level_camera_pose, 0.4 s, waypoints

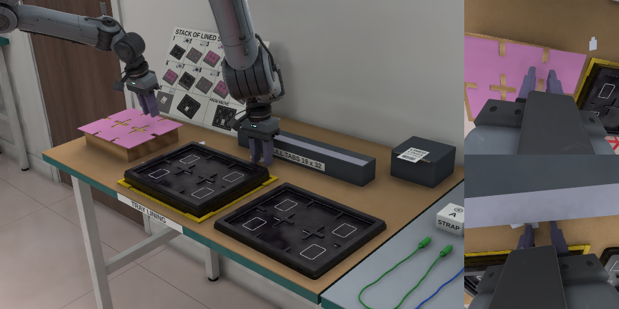R 36 718 1489, 2 100 -1, 78 -2 -62, 32. L -285 629 1682, 15 98 15, 71 0 -71, 24. Base. Camera 732, -3 42 90, 100 7 0
R509679622502600499578498438032 L429657671515598515571500429024 B500500500

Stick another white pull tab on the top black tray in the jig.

R507679624502600499578498438032
